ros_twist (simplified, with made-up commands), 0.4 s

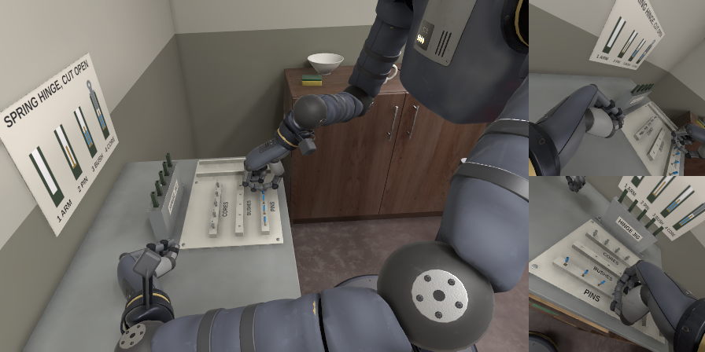R 414 -68 15, 2 1 -100, 100 -3 2, 0, tips 17 39 103, 20 51 104, 6 43 73, -10 40 65, -22 39 58. L 590 139 69, -37 -86 -34, -92 40 0, 0, tips 14 -39 123, 22 -48 125, 4 -49 125, -12 -51 122, -28 -53 110. Base. Camera 436 547 499, -4 -81 -58, -100 7 -3

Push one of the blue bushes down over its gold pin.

right_twist: {linear: {x: 0.003, y: 0.002, z: 0.029}, angular: {x: 0.00, y: 0.00, z: 0.00}}
right_gripper: {position: 0.000}
right_thumb: {thumb_x: 0.000, thumb_y: 0.000, thumb_z: 0.000}
right_index: {index_x: 0.000, index_y: 0.000, index_z: 0.000}
right_middle: {middle_x: 0.000, middle_y: 0.000, middle_z: 0.000}
right_ring: {ring_x: 0.000, ring_y: 0.000, ring_z: 0.000}
right_little: {little_x: 0.000, little_y: 0.000, little_z: 0.000}
left_twist: {linear: {x: 0.000, y: 0.000, z: 0.000}, angular: {x: 0.00, y: 0.00, z: 0.00}}
left_gripper: {position: 0.000}
left_thumb: {thumb_x: 0.000, thumb_y: 0.000, thumb_z: 0.000}
left_index: {index_x: 0.000, index_y: 0.000, index_z: 0.000}
left_middle: {middle_x: 0.000, middle_y: 0.000, middle_z: 0.000}
left_ring: {ring_x: 0.000, ring_y: 0.000, ring_z: 0.000}
left_little: {little_x: 0.000, little_y: 0.000, little_z: 0.000}
cmd_vel: {linear: {x: 0.000, y: 0.000}, angular: {z: 0.000}}
